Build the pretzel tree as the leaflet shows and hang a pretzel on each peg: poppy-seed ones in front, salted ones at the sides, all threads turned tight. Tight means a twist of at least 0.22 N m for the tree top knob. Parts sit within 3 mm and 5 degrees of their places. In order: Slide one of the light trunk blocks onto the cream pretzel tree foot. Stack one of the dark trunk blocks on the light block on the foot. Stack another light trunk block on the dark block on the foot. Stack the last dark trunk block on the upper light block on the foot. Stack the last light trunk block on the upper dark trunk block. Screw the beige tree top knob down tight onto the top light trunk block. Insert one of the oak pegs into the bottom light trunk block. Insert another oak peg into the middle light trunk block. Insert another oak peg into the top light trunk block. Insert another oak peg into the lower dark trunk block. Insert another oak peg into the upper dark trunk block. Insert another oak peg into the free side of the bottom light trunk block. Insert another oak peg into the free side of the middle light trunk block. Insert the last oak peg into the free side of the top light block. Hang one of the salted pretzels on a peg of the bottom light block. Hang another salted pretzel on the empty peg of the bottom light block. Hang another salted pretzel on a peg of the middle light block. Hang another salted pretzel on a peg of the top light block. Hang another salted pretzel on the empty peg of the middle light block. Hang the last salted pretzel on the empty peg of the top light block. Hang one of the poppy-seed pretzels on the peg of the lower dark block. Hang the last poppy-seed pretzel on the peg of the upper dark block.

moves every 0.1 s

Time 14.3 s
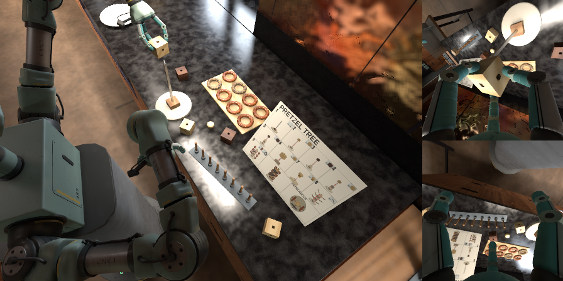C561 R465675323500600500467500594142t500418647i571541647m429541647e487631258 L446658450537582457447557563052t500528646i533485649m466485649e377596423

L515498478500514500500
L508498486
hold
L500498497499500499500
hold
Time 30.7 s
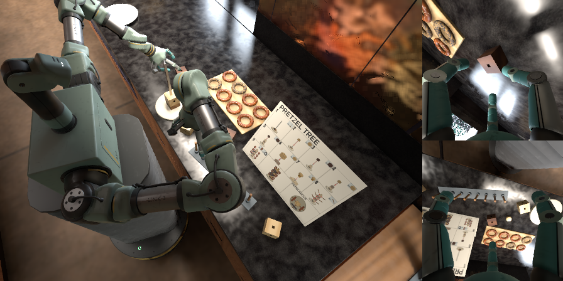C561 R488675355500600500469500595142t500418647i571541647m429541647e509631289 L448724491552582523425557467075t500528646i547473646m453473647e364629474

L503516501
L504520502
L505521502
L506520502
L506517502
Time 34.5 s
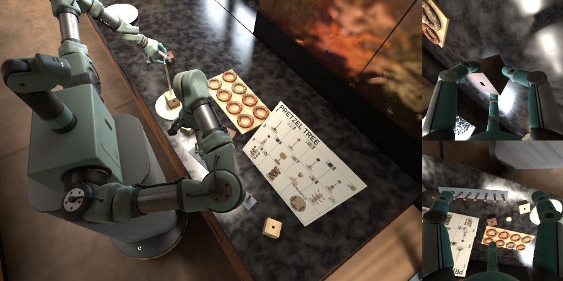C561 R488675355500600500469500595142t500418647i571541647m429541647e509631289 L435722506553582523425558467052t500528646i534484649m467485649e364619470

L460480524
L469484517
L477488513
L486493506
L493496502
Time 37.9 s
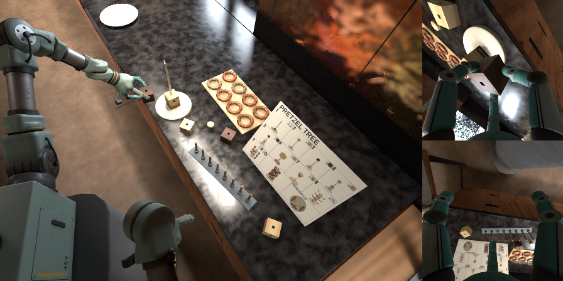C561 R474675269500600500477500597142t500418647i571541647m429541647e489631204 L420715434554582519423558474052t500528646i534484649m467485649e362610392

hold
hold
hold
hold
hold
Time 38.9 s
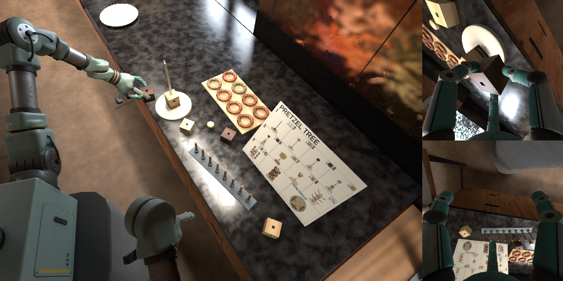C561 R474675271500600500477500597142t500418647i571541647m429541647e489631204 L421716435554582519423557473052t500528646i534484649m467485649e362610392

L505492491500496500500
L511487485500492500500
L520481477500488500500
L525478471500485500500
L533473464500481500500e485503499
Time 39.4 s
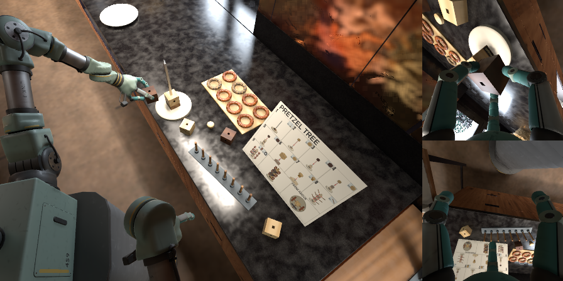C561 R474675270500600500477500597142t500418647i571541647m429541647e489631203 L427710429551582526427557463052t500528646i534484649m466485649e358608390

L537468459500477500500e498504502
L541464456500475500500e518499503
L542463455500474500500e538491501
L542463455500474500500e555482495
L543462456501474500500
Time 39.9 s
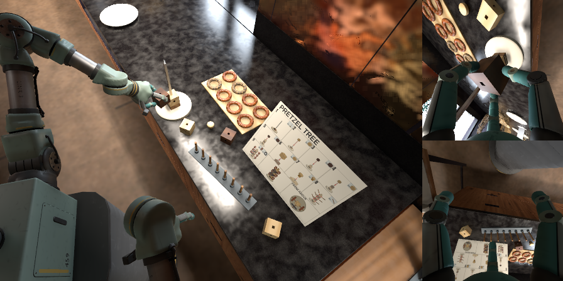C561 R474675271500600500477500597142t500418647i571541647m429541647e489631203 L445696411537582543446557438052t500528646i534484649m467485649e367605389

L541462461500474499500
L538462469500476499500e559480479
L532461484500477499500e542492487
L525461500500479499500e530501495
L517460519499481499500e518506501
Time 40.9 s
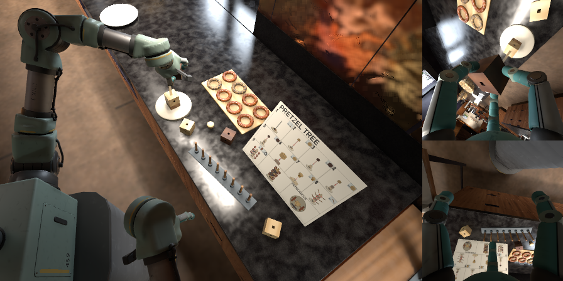C561 R474675271500600500477500597142t500418647i571541647m429541647e489631204 L465661421502582557496557418052t500528646i534484649m467485649e395597382

L497469544501481500500e526505496
L493476536501479500500e528507496
L487487525501477500500e525509499
L483496516501476500500e522510499
L481503507501476500500e518508498
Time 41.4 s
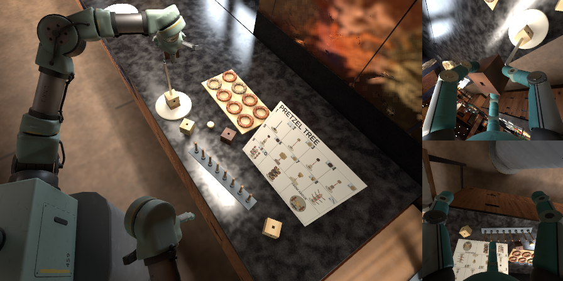C561 R474675271500600500477500597142t500418647i571541647m429541647e489631204 L461653437483583554523556421052t500528646i534484649m467485649e404600381

L481507501502478500500
L484508498501482500500
L487506497501486500500
L491503497
L495500497501496500500
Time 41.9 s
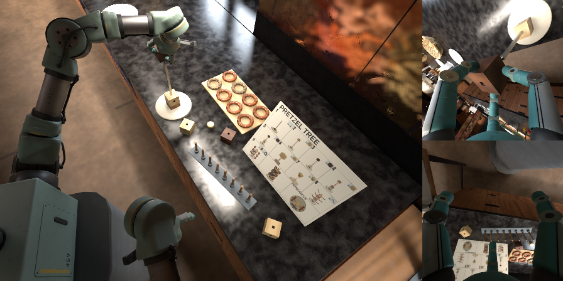C561 R474675271500600500477500597142t500418647i571541647m429541647e489631204 L455656437469582548543557431052t500528646i534484649m467485649e407602381

hold
hold
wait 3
L499499498
L499500498
L499502498
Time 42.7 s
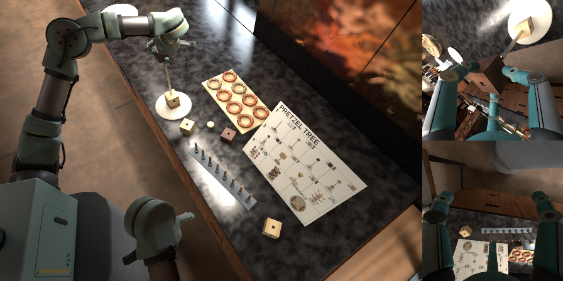C561 R474675271500600500477500597142t500418647i571541647m429541647e489631204 L454657437469582549544558431052t500528646i534484649m467485649e407602381

L499503498
L499504498
L500504498
L500504498501501501500
L500504498
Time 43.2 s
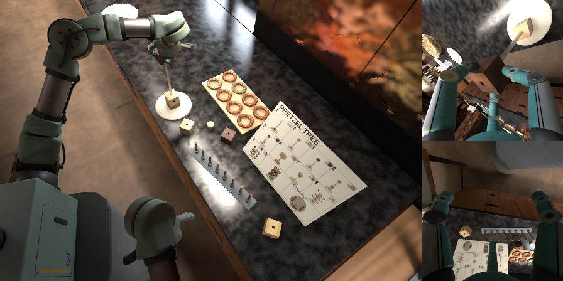C561 R474675271500600500477500597142t500418647i571541647m429541647e489631204 L455659437469582549544558431052t500528646i534484649m467485649e407603381

L499504498
L499504498
L498504498
L498504498
L498504498
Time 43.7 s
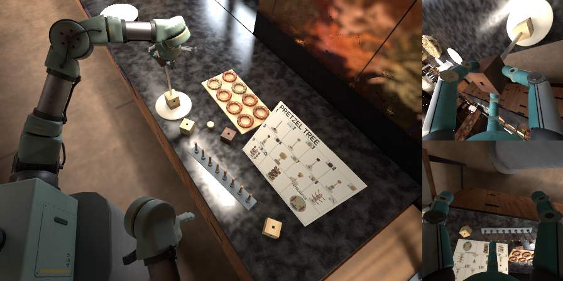C561 R474675271500600500477500597142t500418647i571541647m429541647e489631204 L455662437468581549543559431052t500528646i534484649m467485649e407604382

L499504498
L499504498
L499504498
L499504498
L499503499
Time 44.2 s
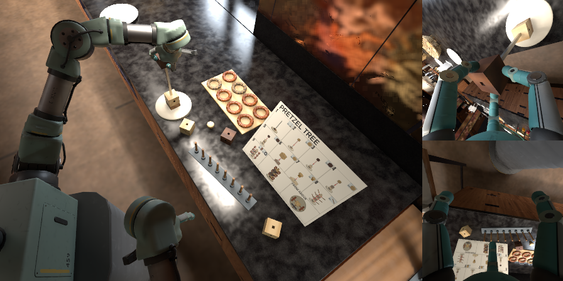C561 R474675271500600500477500597142t500418647i571541647m429541647e489631204 L455665437468581549543559431052t500528646i534484649m467485649e407605383

L499503499
L499503498
L499503498
L499502498
L499501498
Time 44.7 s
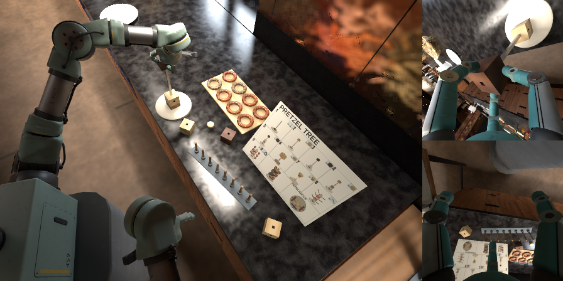C561 R474675271500600500477500597142t500418647i571541647m429541647e489631204 L455667437468581549543559431052t500528646i533485649m466485649e408606384

hold
hold
hold
L499506499
L499516499
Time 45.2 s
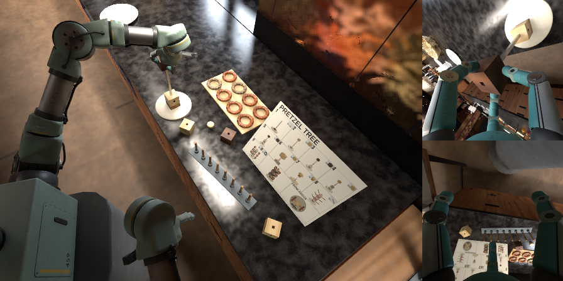C561 R474675271500600500477500597142t500418647i571541647m429541647e489631204 L455668437468581549543559431052t500528646i533484649m466485649e408606384

L499528499e504517510
L499535498
L499539498
L499540498
L499540498
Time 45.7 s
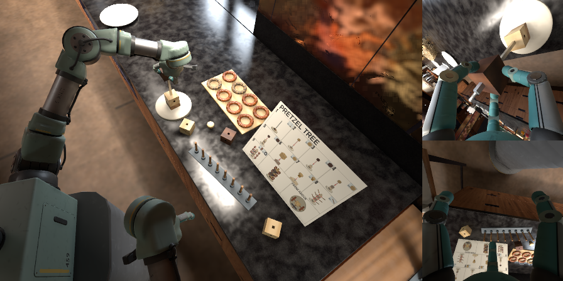C561 R474675271500600500477500597142t500418647i571541647m429541647e489631204 L455684437468581549543559431052t500528646i533484649m466485649e409614388

L499541498
L499541498e509527509
L499540498
L499539498
L499536498
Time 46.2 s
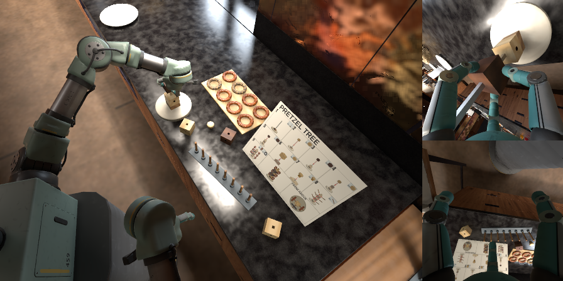C561 R474675271500600500477500597142t500418647i571541647m429541647e489631203 L455704437468581549543559432052t500528646i533484649m466485649e411624392

L499529498
L499521498
L499513498
L499507498
hold
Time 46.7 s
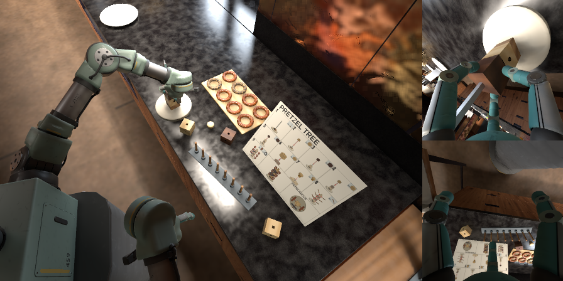C561 R474675271500600500477500597142t500418647i571541647m429541647e489631203 L455714437468581549543559431052t500528646i533484649m466485649e414630393

L499499498
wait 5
Li517490500m483490500
Li519489500m481489500
Li520489500m480489500
Li509494498m491493498
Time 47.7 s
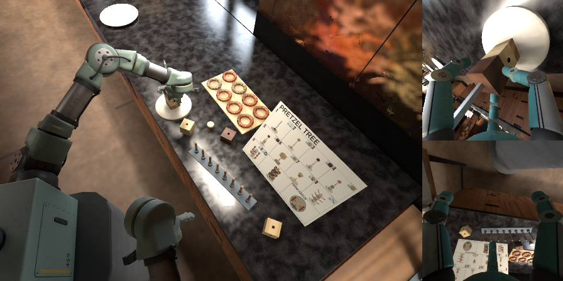C561 R474675271500600500477500597142t500418647i571541647m429541647e489631203 L455715437468581549543559431078t500528646i550474650m450475650e414630393

Li499499498m501498498
Li496500498m505499498
Li496501498m505500498
hold
Li499500499
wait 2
L500495497
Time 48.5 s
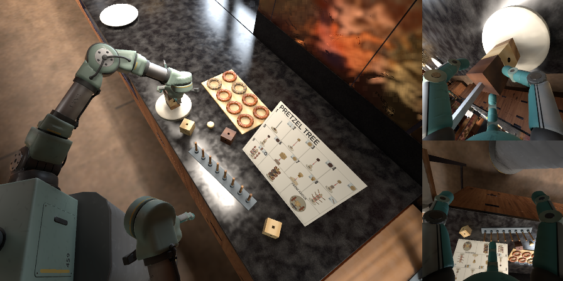C561 R474675271500600500477500597142t500418647i571541647m429541647e489631204 L455715437468581549543559431075t500528646i547473647m453473646e414630393

L501490494
L504484491
L505480489
L507476486
L507474483499500499500e503488494
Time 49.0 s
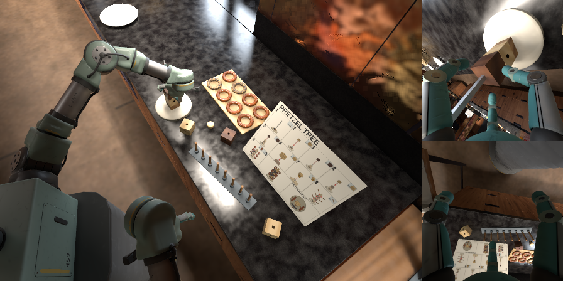C561 R474675271500600500477500597142t500418647i571541647m429541647e489631203 L457708434469581549543559431075t500528646i547473647m453473646e414626391

L508475478497503499500e500488495
L508479472495506498500
L508485464492510496500
L509491457489513494500
L509498449486517492500
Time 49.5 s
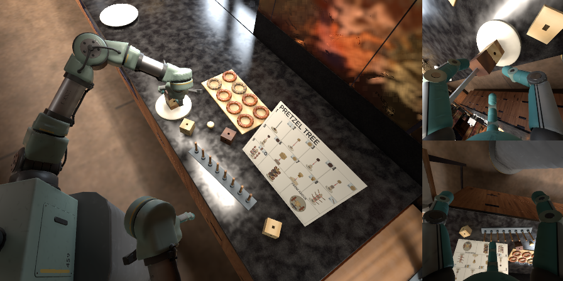C561 R474675271500600500477500597142t500418647i571541647m429541647e489631204 L462701420478587545537550422075t500528646i547473647m453473646e410619391

L509504443484521490500e477506512
L508507438484524488500e475512515
L508509437484525487500e477516515
L509510438486525486500e481518514
L509510439487525485500
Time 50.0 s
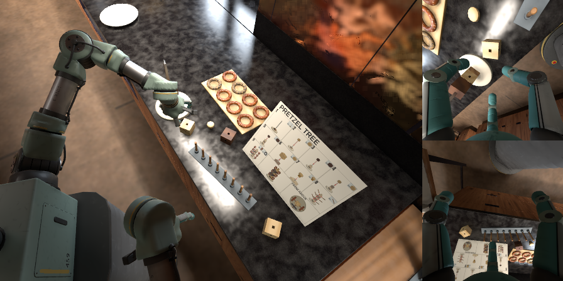C561 R474675271500600500477500597142t500418647i571541647m429541647e489631204 L467704393508596525511524404075t500528646i547473647m453473646e399623397

L508509445489523486500
L507508452491520487500
L505506462493515489500
L503504471495511492500
L501501483497507495500
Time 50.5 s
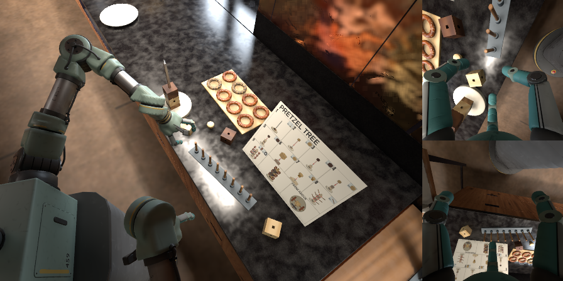C561 R474675271500600500477500597142t500418647i571541647m429541647e489631204 L472708372531595507486512402075t500528646i547473647m453473646e395629400

L500500492
hold
hold
hold
B502499503
B508495512
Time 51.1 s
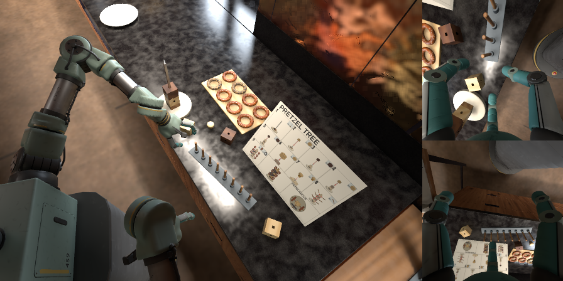C561 R474675271500600500477500597142t500418647i571541647m429541647e489631204 L472709370533594505484511402075t500528646i547473647m453473646e394630400

B517489526
B527484540
B535480552
B542476562
B548473570
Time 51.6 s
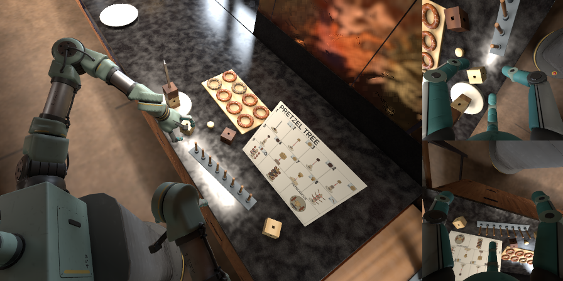C561 R488675280500600500462500593142t500418647i571541647m429541647e513631216 L470709378532594510499511401075t500528646i547473647m453473646e390630396

B552472575
B553472578
B553472578
B551472576
B548474570
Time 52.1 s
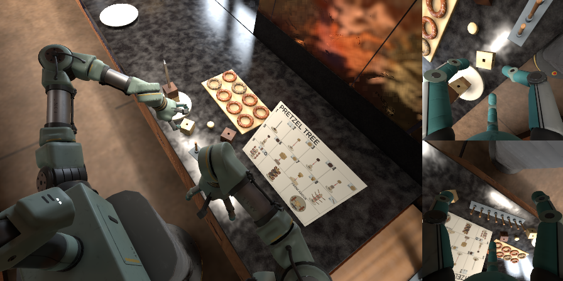C561 R508675304500600500439500579142t500418647i571541647m429541647e549631249 L465709393528594519526511404075t500528646i547473647m453473646e381630388

B542477562
B535481551
B526485539
B517490526
B508495512
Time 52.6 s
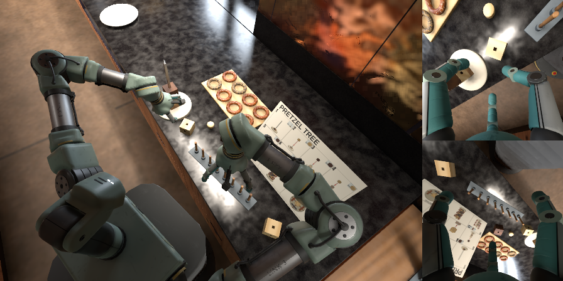C561 R517676321500600499426500567142t500418647i571541647m429541647e567631274 L459709402524594523542511410075t500528646i547473647m453473646e377630382

hold
hold
hold
hold
hold
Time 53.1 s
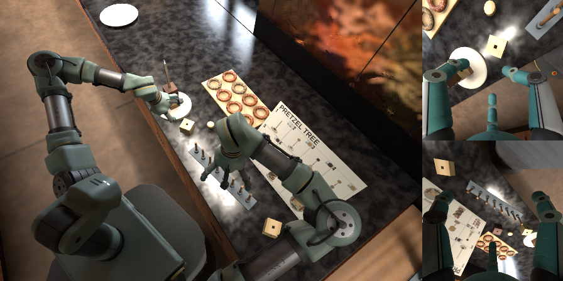C561 R516675321500600500426500567142t500418647i571541647m429541647e567631274 L458708401525594523542511410075t500528646i547473647m453473646e377630382

Le503495500
Le506487498
R498498497 Le510480497
Le513476496
Le515474495
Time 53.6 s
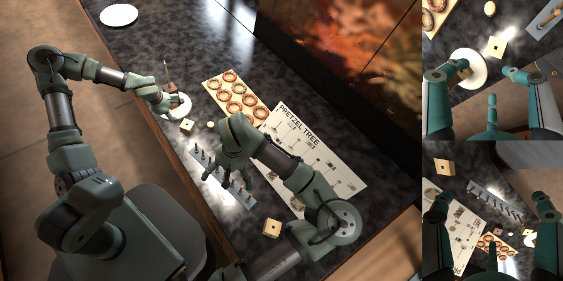C561 R517675321500600500426500567142t500418647i571541647m429541647e567631274 L459709402524594523542511410075t500528646i547473647m453473646e380624381

Le518473494
Le516477495
hold
hold
hold
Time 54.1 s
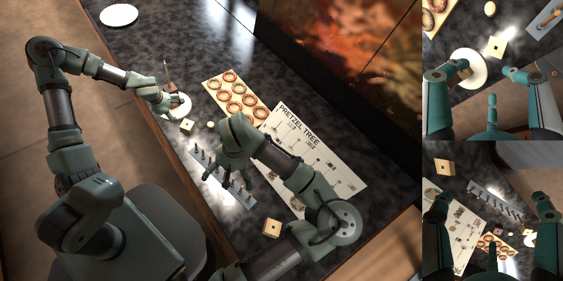C561 R517675321500600500426500567142t500418647i571541647m429541647e567631274 L459709402524594523542511410075t500528646i547473647m453473646e385616379

L497499497499496499500
L495499495497492497500
L493500494494486495500
L490500493493482494500
L488501492491478494500
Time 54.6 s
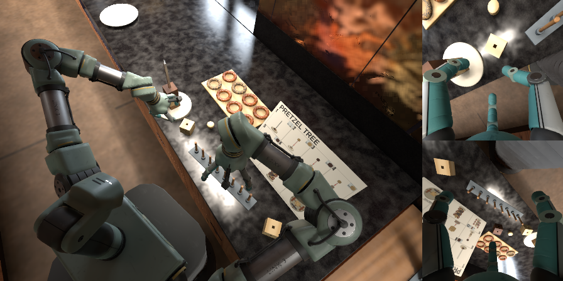C561 R517675321500600500426500567142t500418647i571541647m429541647e567631274 L456709400526594521556503417075t500528646i547473647m453473646e380619378

L486501490489475493500
L485502489488472492500
L484502489487471492500
L484502490487471493500
L484502489486471493500
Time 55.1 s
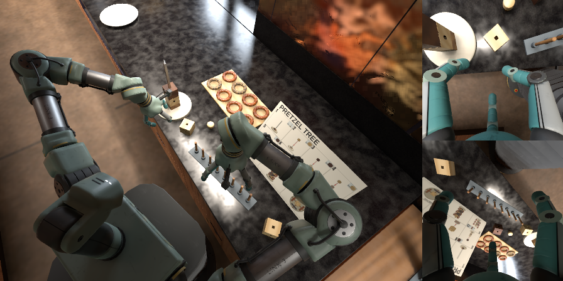C561 R517675321500600500426500567142t500418647i571541647m429541647e567631274 L450710396530594515584482449075t500528646i547473647m453473646e368627376

L485502490487471494500
L484502489486471494500
L484502490486471495500
L484502489486471494500
L484502490486471495500
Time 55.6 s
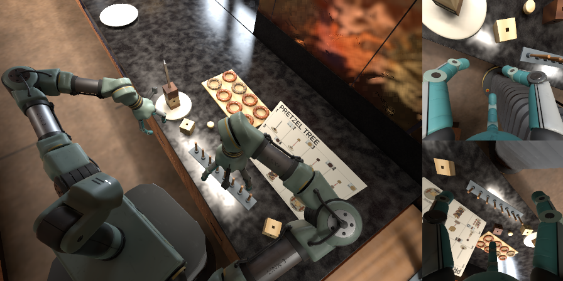C561 R517675321500600500426500567142t500418647i571541647m429541647e567631274 L443712392534594509594467498075t500528646i547473647m453473646e356639372

L484502489485471495500
L484502489485471496500
L484502489485471497500e484570486
L483502489484471497500e489565484
L482502490484471498500e491551483
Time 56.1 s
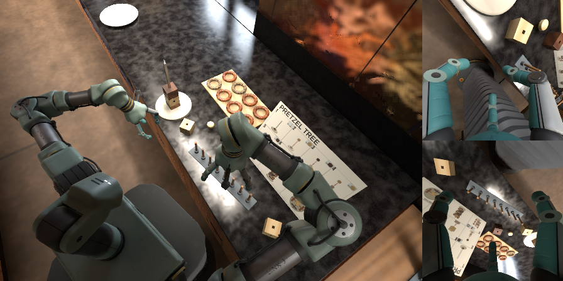C561 R517675321500600500426500567142t500418647i571541647m429541647e567631274 L436713387538592503581465548075t500528646i547473647m453473646e347667365

L482503492484471498500e493538483
L484503495484472498500
L484504501484472498500
L484505507483472499500
L484507513483472500500
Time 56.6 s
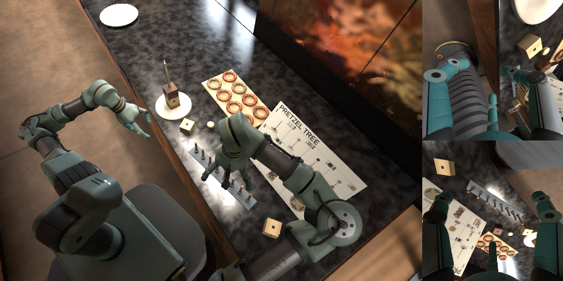C561 R517675321500600500426500567142t500418647i571541647m429541647e567631274 L429716387542591497548481586075t500528646i547473647m453473646e344683357

L485507518483472500500
L485508521483472500500
L485508523483472500500
L485509523483472500500
L487508523483472501500
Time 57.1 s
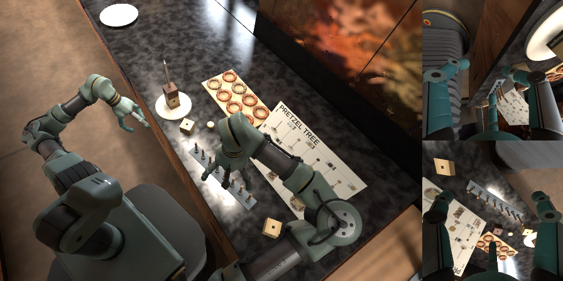C561 R517675321500600500426500567142t500418647i571541647m429541647e567631274 L422720397545589491505508600075t500528646i547473647m453473646e345686356

L494507522482473501500
L503506520482473502500
L516505517482473502500
L528503513482473502500e526509522
L541501510481473502500e536516525
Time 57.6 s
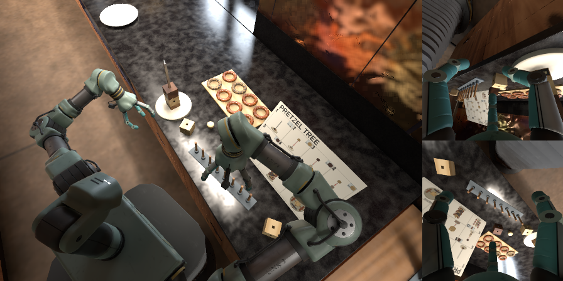C561 R517675321500600500426500567142t500418647i571541647m429541647e567631274 L425724406548586485463535586075t500528646i547473647m453473646e351687362

L552500507481473503500e544521526
L559499505481474503500e551522526
L561498503482475503500e555523523
L556498502484478503500
L548498502486481503500
